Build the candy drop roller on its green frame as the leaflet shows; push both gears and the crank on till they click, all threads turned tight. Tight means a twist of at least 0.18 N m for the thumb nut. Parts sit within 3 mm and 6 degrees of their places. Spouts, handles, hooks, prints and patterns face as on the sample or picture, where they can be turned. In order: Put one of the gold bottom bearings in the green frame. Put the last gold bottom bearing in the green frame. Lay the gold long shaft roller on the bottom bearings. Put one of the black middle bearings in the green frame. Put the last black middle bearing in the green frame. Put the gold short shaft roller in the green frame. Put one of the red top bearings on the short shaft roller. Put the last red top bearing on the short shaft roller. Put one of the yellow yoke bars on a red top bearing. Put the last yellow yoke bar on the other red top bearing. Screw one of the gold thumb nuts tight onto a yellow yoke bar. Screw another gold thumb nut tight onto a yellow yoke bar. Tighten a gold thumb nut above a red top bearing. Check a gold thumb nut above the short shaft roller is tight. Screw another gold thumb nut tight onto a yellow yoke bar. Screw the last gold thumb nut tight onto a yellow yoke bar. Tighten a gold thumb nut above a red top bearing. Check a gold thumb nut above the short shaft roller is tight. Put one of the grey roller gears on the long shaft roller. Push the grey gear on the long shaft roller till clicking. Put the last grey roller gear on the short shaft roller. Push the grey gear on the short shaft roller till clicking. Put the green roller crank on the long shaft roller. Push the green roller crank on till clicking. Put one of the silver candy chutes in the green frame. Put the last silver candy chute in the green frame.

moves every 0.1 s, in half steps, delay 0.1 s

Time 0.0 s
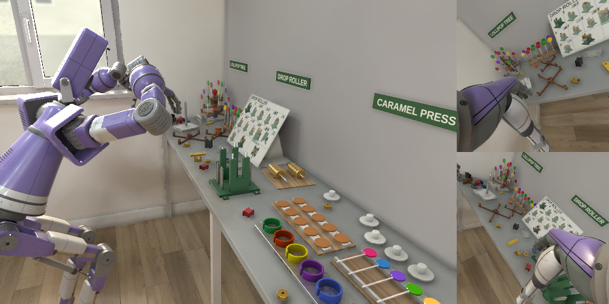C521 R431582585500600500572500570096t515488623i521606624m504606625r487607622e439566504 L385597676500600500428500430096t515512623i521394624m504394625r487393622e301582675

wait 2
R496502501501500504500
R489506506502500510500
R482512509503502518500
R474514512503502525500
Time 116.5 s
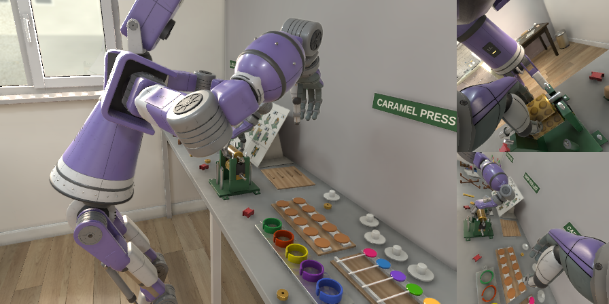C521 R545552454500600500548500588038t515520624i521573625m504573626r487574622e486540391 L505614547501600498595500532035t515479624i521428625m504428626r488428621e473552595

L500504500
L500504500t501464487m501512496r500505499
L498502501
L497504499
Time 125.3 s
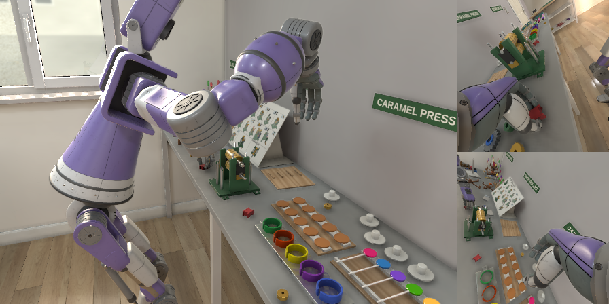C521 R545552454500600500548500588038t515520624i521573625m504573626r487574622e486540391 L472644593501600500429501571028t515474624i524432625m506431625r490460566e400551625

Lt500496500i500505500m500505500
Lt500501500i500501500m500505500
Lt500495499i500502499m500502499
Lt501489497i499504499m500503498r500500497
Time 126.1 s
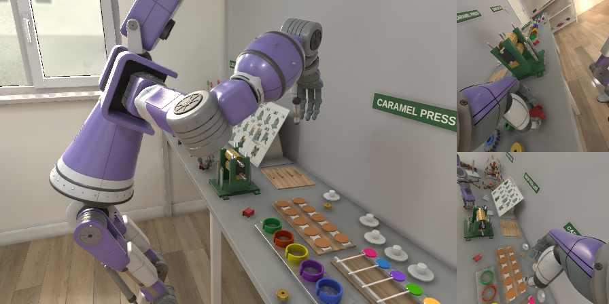C521 R545552454500600500548500588038t515520624i521573625m504573626r487574622e486540391 L472644593501600500429500571020t515470624i524435625m506435625r490460563e400551625

Lr500500497
hold
L500488500m499507498r500499497
L500468500
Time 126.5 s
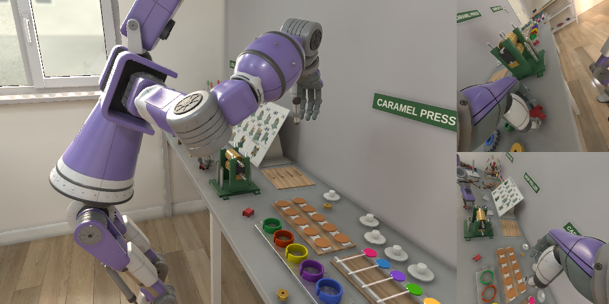C521 R545552454500600500548500588038t515520624i521573625m504573626r487574622e486540391 L472644593501600500429500571020t515471624i524435625m507435625r490459559e400551625

L503444497
L507424491500504500500r500499498
L518412478498508501500
L533408464498514501500
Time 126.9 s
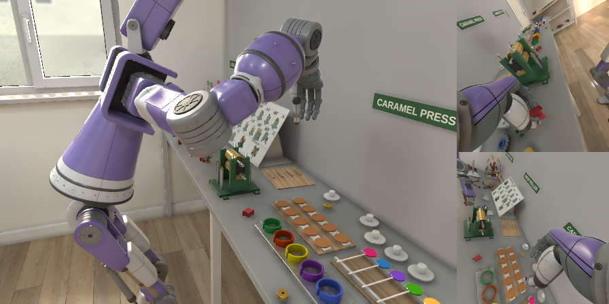C521 R545552454500600500548500588038t515520624i521573625m504573626r487574622e486540391 L473632592501600500431501572020t515471624i524435625m506435625r490458557e396548624

L547408448500520500500e537488508
L555408437500526500500
L557412436500526500500
L553424437501524502500
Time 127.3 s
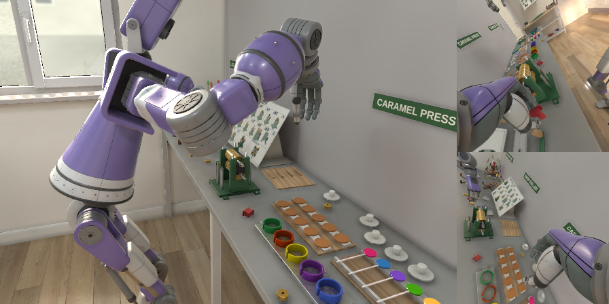C521 R545552454500600500548500588038t515520624i521573625m504573626r487574622e486540391 L482613581501600500442501581020t515471624i524435625m506435625r490458556e401545626

L552432440500522500500
L550442441498522501500
L551460442498522501500e587488493
L554484439500524500500
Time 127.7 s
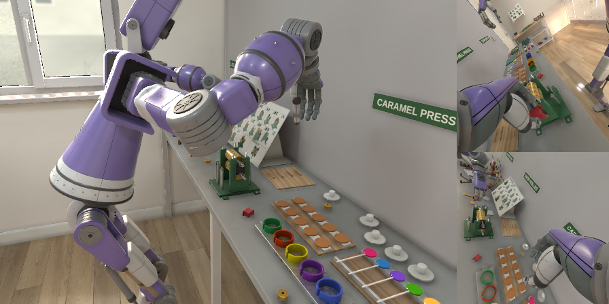C521 R545552454500600500548500588038t515520624i521573625m504573626r487574622e486540391 L493600569500600500456500590020t515471624i524435625m506435625r490458556e417544626

R500500500 L544510452500518500500
L524530474499510498500
L508530493
L500518500
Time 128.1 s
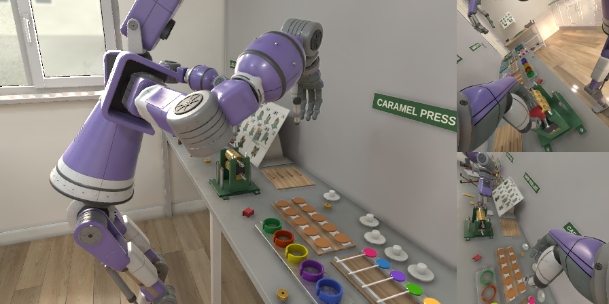C521 R545552454500600500548500588038t515520624i521573625m504573626r487574622e486540391 L500603560500600500466500594020t515471624i524435625m506435625r490458556e433545623

L500504500500500500500
hold
hold
L500502500
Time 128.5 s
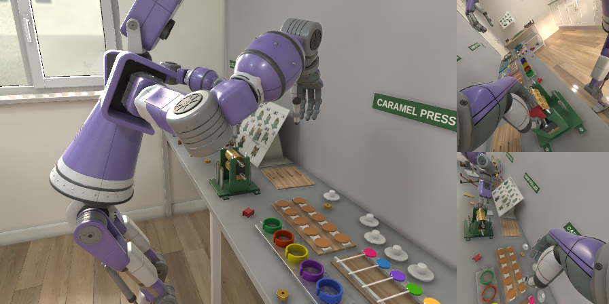C521 R545552454500600500548500588038t515520624i521573625m504573626r487574622e486540391 L500604560500600500466500594020t515471624i524435625m506435625r490458556e433546623

L500506500500502500500
L500510500
L500510500500502500500
L500510500500502500500
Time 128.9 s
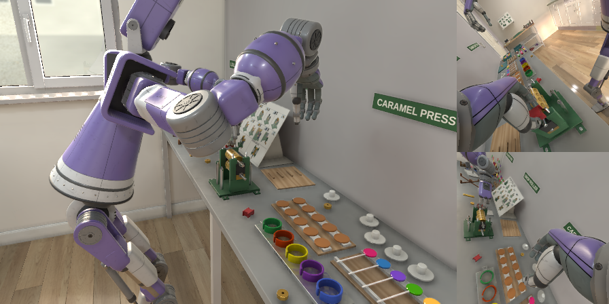C521 R545552454500600500548500588038t515520624i521573625m504573626r487574622e486540391 L500606560500600500467500594020t515471624i524435625m506435625r490458556e433546623

L502510499
L502510499
L500510500
L500508500
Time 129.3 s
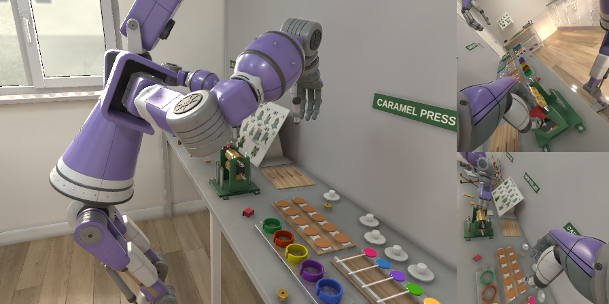C521 R545552454500600500548500588038t515520624i521573625m504573626r487574622e486540391 L500608560500600500468500595020t515471624i524435625m506435625r490458556e434547623

hold
hold
L500500500
hold
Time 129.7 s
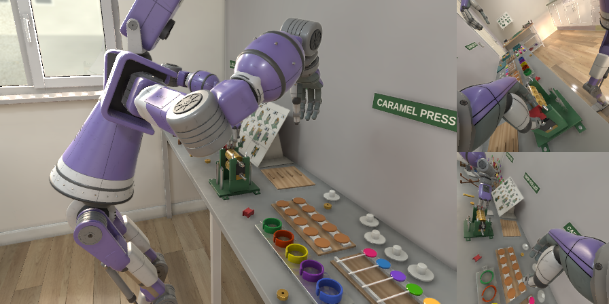C521 R545552454500600500548500588038t515520624i521573625m504573626r487574622e486540391 L500609560500600500468500595020t515471624i524436625m506436625r490458556e434548623

Lt500493499i500504499m500503499
Lt501500500i500501500m500501500
Lt500501500i500499500m500499500
Lt500501500i500498500m500498500
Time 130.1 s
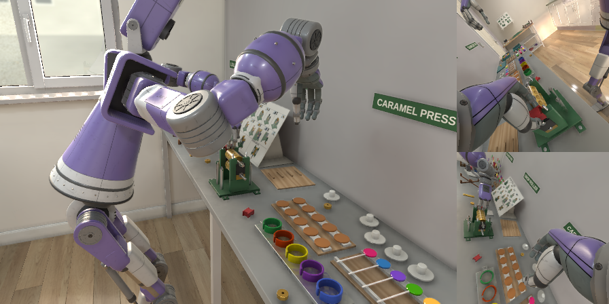C521 R545552454500600500548500588038t515520624i521573625m504573626r487574622e486540391 L500609560500600500468500595022t515473625i524435625m506435625r490458556e434548623

Lt500501500i500497500m500497500
Lt500502500i500497500m500497500
Lt500506500i500493500m500493500r500501504
Lr500502506
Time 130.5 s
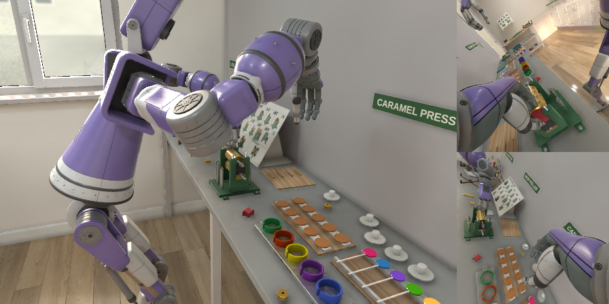C521 R545552454500600500548500588038t515520624i521573625m504573626r487574622e486540391 L500609560500600500468500595027t515475625i524432625m506432625r490458556e434548623

Lr500502506
Lr500501505
Lr500500504
hold
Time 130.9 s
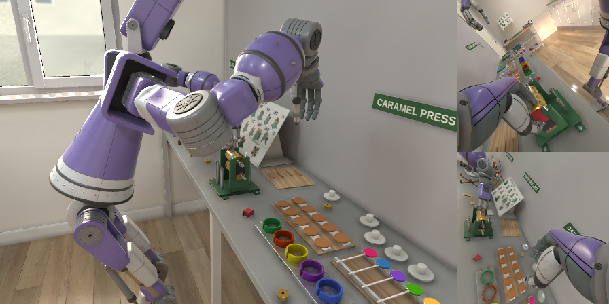C521 R545552454500600500548500588038t515520624i521573625m504573626r487574622e486540391 L500608560500600500468500595037t515479624i524427625m506427625r490460564e434548623

hold
Lr500500501
L500492500
L500482500
L500466500
